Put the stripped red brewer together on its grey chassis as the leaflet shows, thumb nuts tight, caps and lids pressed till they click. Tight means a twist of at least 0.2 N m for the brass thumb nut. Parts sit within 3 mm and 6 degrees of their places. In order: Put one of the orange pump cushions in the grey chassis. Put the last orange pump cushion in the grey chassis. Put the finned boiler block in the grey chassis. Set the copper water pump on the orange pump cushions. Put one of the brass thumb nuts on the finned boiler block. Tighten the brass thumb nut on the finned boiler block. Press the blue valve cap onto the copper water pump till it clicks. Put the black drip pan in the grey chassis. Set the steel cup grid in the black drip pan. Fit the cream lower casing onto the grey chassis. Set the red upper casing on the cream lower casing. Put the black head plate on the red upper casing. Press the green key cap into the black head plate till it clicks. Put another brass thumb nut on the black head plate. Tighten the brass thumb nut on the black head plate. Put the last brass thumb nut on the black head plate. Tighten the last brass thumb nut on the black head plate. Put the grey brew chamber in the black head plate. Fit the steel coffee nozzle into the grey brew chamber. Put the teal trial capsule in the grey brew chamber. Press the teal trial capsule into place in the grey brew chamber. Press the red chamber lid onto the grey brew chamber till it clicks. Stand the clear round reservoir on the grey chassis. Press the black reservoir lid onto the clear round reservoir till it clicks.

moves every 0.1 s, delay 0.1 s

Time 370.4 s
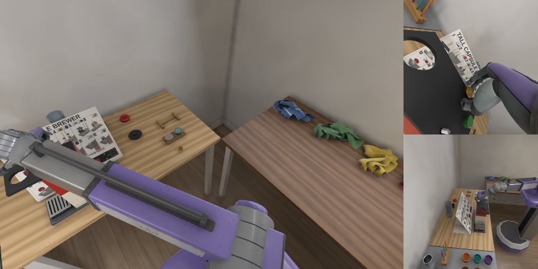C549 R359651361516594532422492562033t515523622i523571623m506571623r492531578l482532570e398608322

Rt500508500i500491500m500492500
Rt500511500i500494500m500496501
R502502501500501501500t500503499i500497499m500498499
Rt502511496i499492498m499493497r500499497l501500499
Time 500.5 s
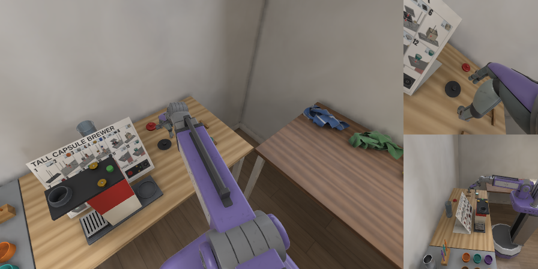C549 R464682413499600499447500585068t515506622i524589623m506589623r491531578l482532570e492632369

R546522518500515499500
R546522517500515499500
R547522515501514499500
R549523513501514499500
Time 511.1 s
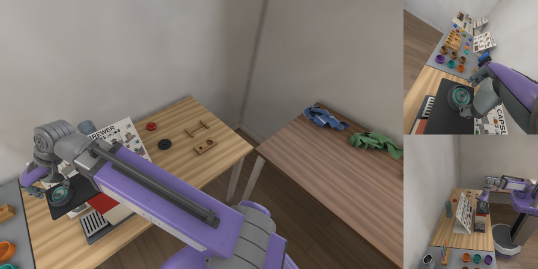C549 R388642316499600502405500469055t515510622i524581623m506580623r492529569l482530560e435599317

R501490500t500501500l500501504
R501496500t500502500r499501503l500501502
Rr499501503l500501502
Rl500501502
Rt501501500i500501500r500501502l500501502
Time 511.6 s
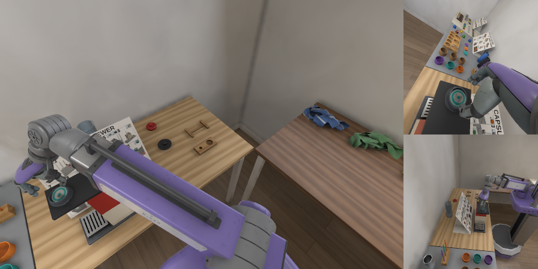C549 R387639316499600502405500469057t515511622i524583623m506583623r491530576l482532568e435595317

Rt516508501i500510498m500505500r500501502
Rt541528496i501530491m500521500r499507516l499502507
Rt552550480i502545479m499542493r494546540l492520528
Rt536566463i502539477m498555477r492584530l481557530
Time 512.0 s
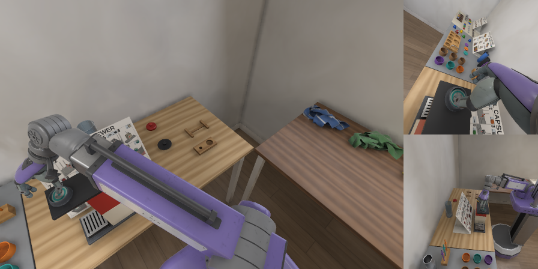C549 R387639316499600502405500469058t545528622i525605618m506598624r491535589l481534574e435595317

Rt500567455i502526478m498536481r494593500l479577507
Rt487544469m499521483l487561488
Rt484521486i500503497m500506495l495527486
Rt493503500i497492509m500496504r499509492l499508493
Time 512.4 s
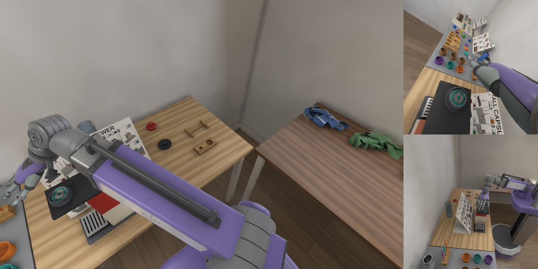C549 R387639316499600502405500469026t562601575i527639593m504645602r483632602l460612589e435595317

Rt496486510i491462526m499461521r500487509l499498501
Rt490471513i491434527m500417512r503438518l504472515
Rt479460507i496427513m502407483r506410498l514434507
Rt470459497i499453501m503435466r507420471l519427483
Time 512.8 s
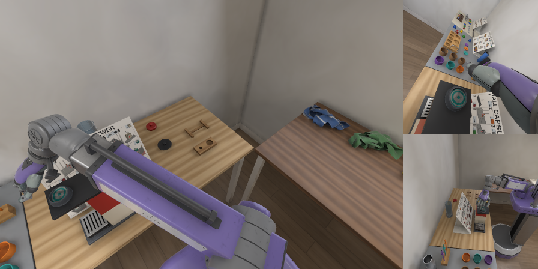C549 R388639316499600502405500469000t545576587i517575623m504565616r489576617l468582602e435595317

Rt478471494
Rt487486494i499494499m501493489r501486481
Rt496496497i500496499m500497495r502496492l505497493
R502499501t498498499i500496499r501497493l502498494
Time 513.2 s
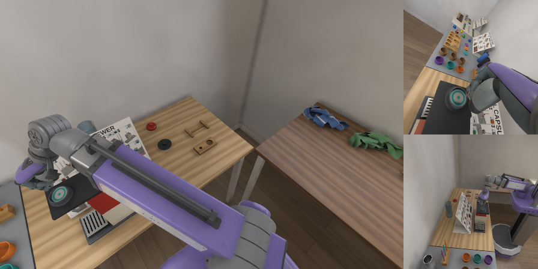C549 R387639316499600502405500469000t523548581i517554620m506537589r491533584l479533576e435595317

R505499505499500501500t498498499i500499500
R508499509498500503500i500499500
R509499511497500504500t499498499i500498499
R509499510497500504500t499498500r500500499
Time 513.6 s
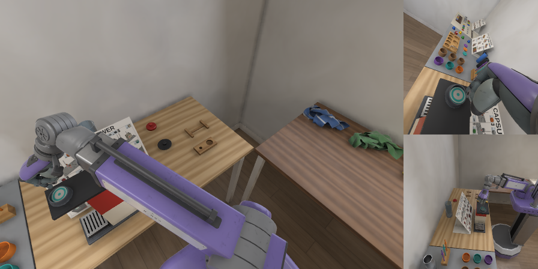C549 R390639319496600500405496469000t522546580i517552620m506536587r491531579l480532572e439596320

R506499506i500498499
Ri500497499
hold
hold
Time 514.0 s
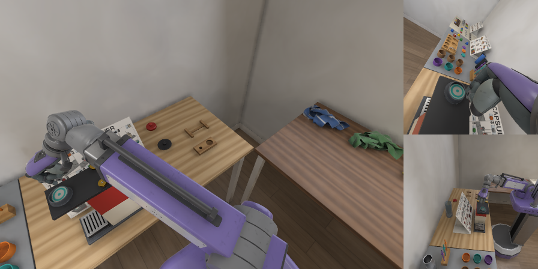C549 R391639320494600498405494469000t522545580i518548619m506536586r491531578l480532571e440597322

R502504500
R502510500i500501500
R501513500
R501513501i500499500
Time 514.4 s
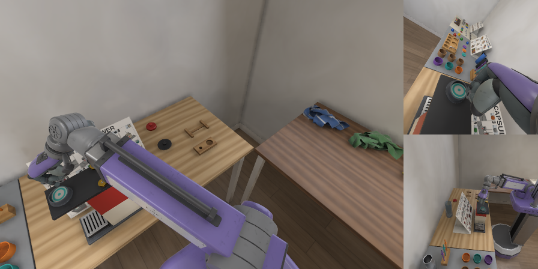C549 R391642320494600498405494469000t522545580i518548618m506536586r491531578l480532571e441599322

R501512501i500499500
R501512500499500500500
R501509500i500501500
R501505500500500500500i500502501
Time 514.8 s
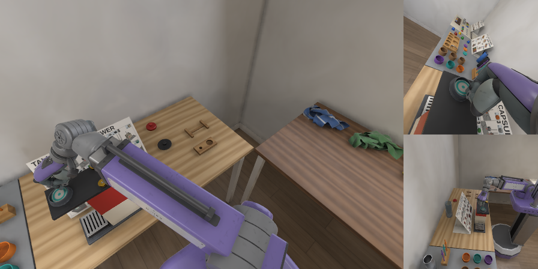C549 R391648321494600497405494469000t522545580i518548619m506536586r491531578l480532571e441604322

R502503500i500501500
R502503500
R502504501
R501504501
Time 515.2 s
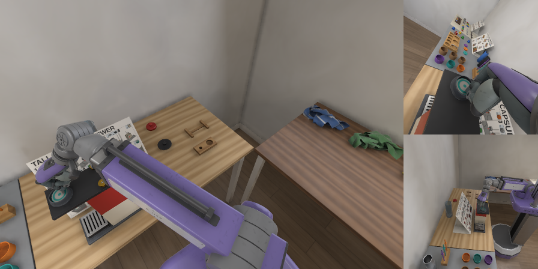C549 R391649321494600498405494469000t522545580i518549619m506536586r491531578l480532571e441605322

hold
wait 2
R500503501
R498503502
R496503503i500501501
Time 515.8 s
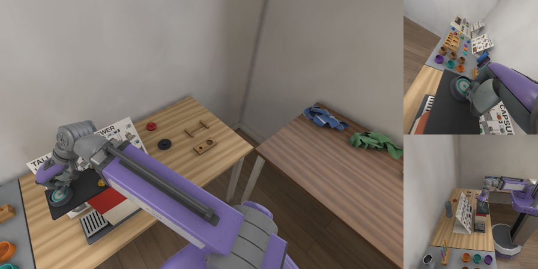C549 R390649321494600498405494469000t522545580i518548618m506536587r491531578l480532571e440605322

R496503502i499502501
R500503502i499502501
R504503501i499504501
R506503501i499505502
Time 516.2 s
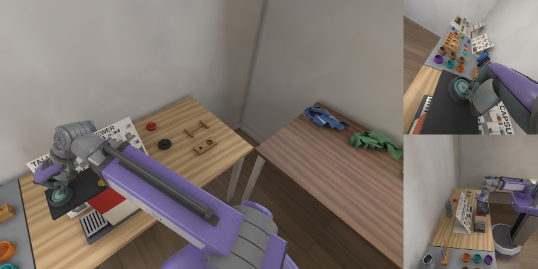C549 R389649321494600497405494469000t522545580i519545617m506536587r491531578l480532571e439605322

R507503500
R507503498i499503501
R506504497i499503500
R506504496i499503500
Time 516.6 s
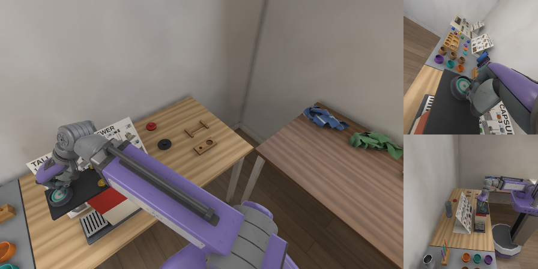C549 R391649320494600498405493469000t522545580i518550619m506536587r491531578l480532571e441605322

R505504496i499502500
R503504498
R500504502
R498504504i500499499
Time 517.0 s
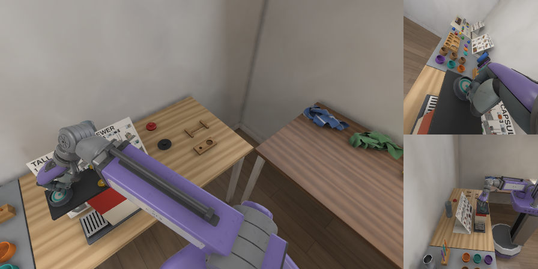C549 R392649319494600498405493469000t522545580i517552620m506536587r491531578l480532571e442605321

R497503505i500498499
R497503505i500498500
R496503505i499503501
R496503504i500499500
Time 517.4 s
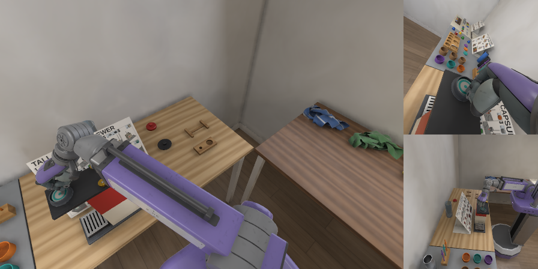C549 R390649321494600497405494469000t522545580i518546618m506536587r491531578l480532571e440605322

R496503503i500499500
R500502502i500501501
R504502501i500501500
R506502501
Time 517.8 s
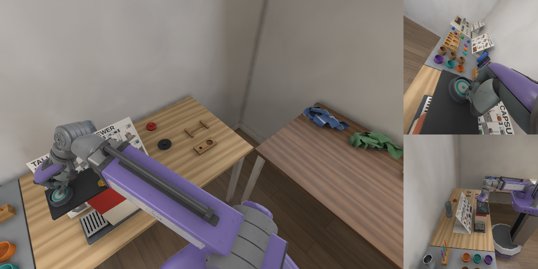C549 R389649321494600498405494469000t522545580i519543617m506536587r491531578l480532571e439605322

R507502500
hold
Ri499500500
hold
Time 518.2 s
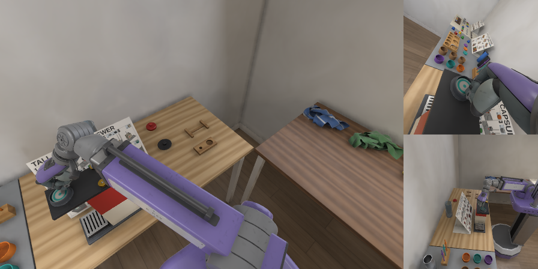C549 R391649321494600498405494469000t522545580i519545617m506536587r491531578l480532571e441605322

Ri500499500
R502501500
R502495500i500497499
R501488500i501496498
R501483499i500501501
R500481499i499505502
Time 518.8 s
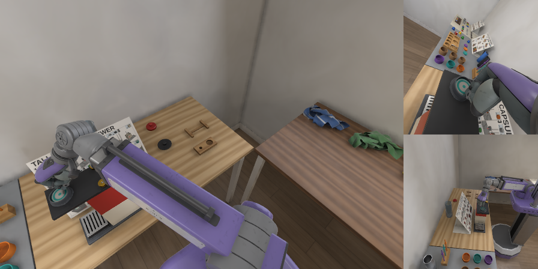C549 R391646320494600498405494469000t522545580i519542616m506536587r491531578l480532571e441602322

R501481499i499506503
R500482498i499503501
R494489492502500497500i500502501
R489496487504500495500i500501500
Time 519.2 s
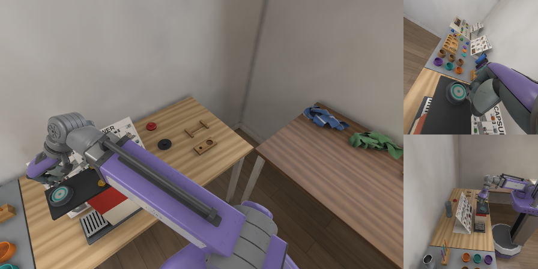C549 R390639319495600498405494469000t522545580i518549619m506536587r491531578l480532571e438596320

R492499490504500496500
hold
R502499500
hold
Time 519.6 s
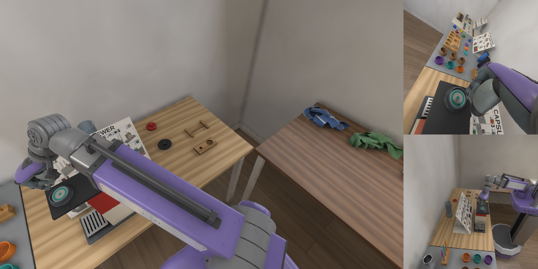C549 R388639316500600503405501469000t522545580i518550619m506536587r491531578l480532571e435595317

R501500501
R504503504499500501500
R507507506498500502500
R508508507498500503500
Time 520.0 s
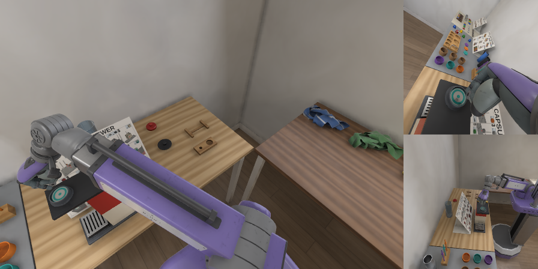C549 R388640317499600502405499469000t522545580i518550619m506536587r491531578l480532571e436596318

R508508508498500503500
R508509508498500503500
R508509508498500502500
R505509505
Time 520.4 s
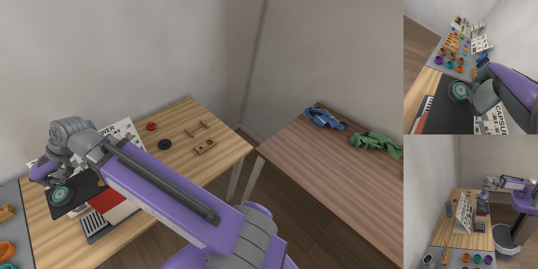C549 R391644320495600498405494469000t522545580i518550619m506536587r491531578l480532571e440600321

R502509502
R501508500
R501506500
R501504500500500501500
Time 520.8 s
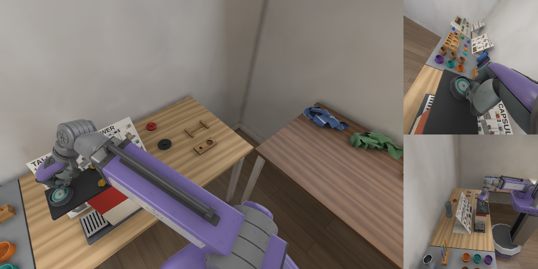C549 R392648321495600498405494469000t522545580i518550619m506536587r491531578l480532571e441604322

R501503500
R501502500
R500502500i499503501
R501502499
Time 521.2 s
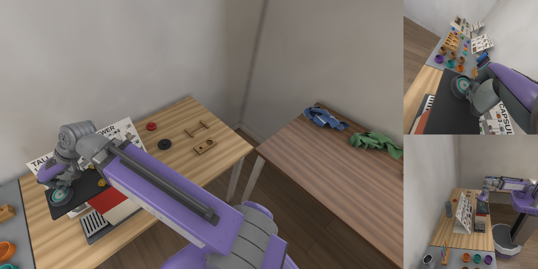C549 R391649321494600498405493469000t522545580i518549619m506536587r491531578l480532571e441605322

R502503498
R501503498i499503501
R499504500
R500504500
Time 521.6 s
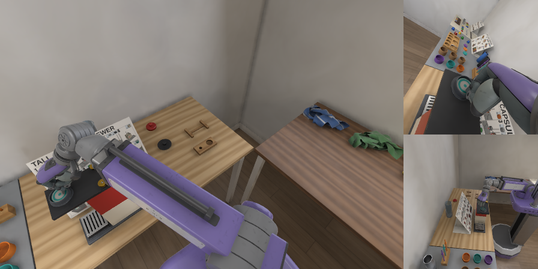C549 R391649320493600498405493469000t522545580i518548618m506536587r491531578l480532571e441606322

R501504499i500501501
Ri499503501
Ri500502501
hold
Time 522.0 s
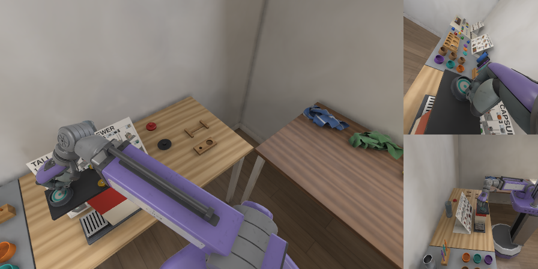C549 R391649320493600498405493469000t522545580i518547618m506536587r491531578l480532571e441606321

Ri499503501
Ri499504501
Ri499505501
Ri499505501
R500503499i499506501
hold
R500503499i499506501
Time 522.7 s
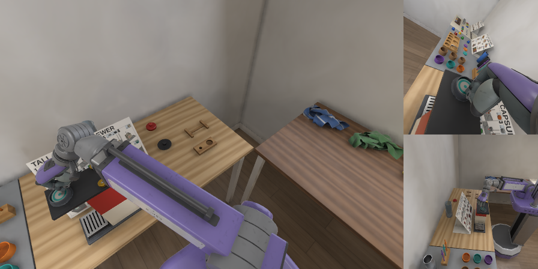C549 R391649320493600498405493469000t522545580i518548619m506536587r491531578l480532571e441606321

R500503499i499507501
R499503498
Ri499507501
R500503499i499507501
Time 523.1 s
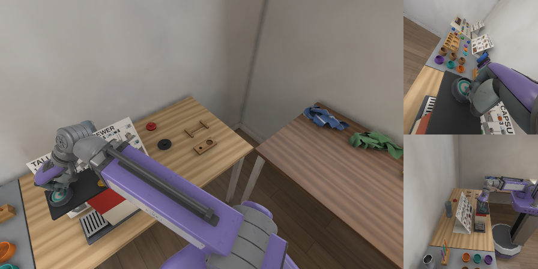C549 R390649319494600498405493469000t522545580i518549619m506536587r491531578l480532571e440606321

R500503499i499505501
Ri499504501
R500502500
Ri500502501
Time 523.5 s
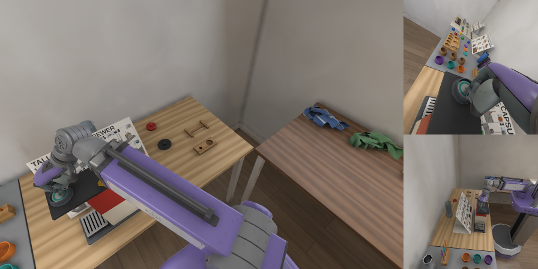C549 R390649319494600498405493469000t522545580i518550619m506536587r491531578l480532571e440606320

Ri500500501
Ri500499500
R501500501i500498499
R502497501i500497499
R503495503i500498499
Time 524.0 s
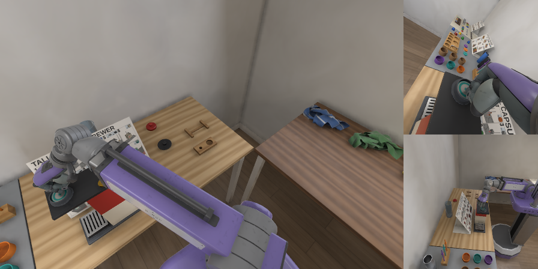C549 R390649319494600498405493469000t522545580i518548618m506536587r491531578l480532571e440605320

R505494505i500499500
R506495506i500503501
R506497506i500502501
R504499505i500502501
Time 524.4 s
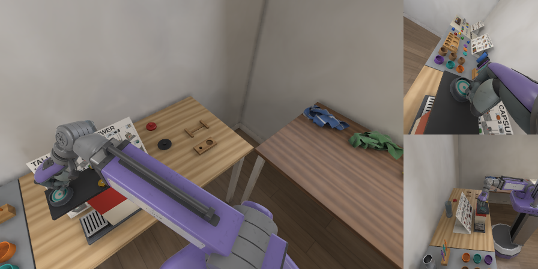C549 R392647321494600498405493469000t522545580i518548619m506536587r491531578l480532571e442604322

R503500504
R503500503
hold
hold
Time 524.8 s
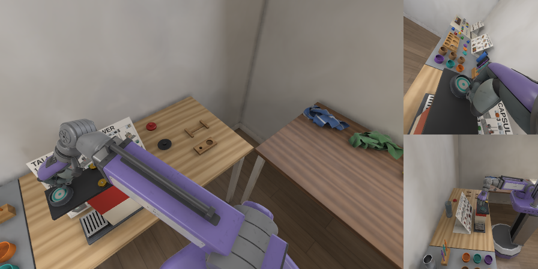C549 R392647322494600498405493469000t522545580i518550619m506536587r491531578l480532571e442604323

hold
R501501500
R501502500
R501502500
R501502500
